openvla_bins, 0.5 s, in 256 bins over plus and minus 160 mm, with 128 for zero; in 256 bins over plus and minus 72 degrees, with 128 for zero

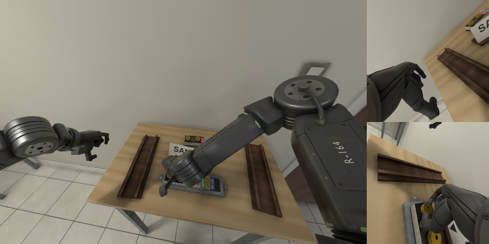R -52 208 482, 0 77 64, -58 -52 63, 11, tips 13 23 91, 14 55 92, 6 37 53, -8 34 48, -17 32 45. L -306 106 457, 0 77 64, -14 64 -76, 33, tips 13 -8 91, 13 -70 93, 6 -37 62, -9 -34 56, -18 -32 49. Base. Camera 506, 0 -77 -64

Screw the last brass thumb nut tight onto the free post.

129 128 128 128 148 145 0 128 128 128 128 128 128 128 128 128 128 128 128 128 128 128 128 128 128 128 128 128 105 128 128 128 128 128 128 128 128 128 128 128 128 128 128 128 128 128 128
